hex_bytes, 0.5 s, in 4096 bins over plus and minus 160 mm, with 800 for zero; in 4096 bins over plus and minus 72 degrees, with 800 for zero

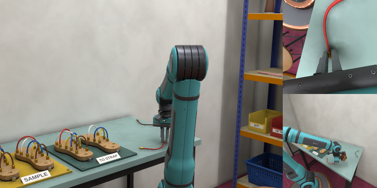R 118 612 1771, 0 100 0, -97 0 24, 10. Camera 627, 0 21 98, 100 -1 0

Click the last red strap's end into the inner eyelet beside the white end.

65B7906EC7FF7FEAA0FF5
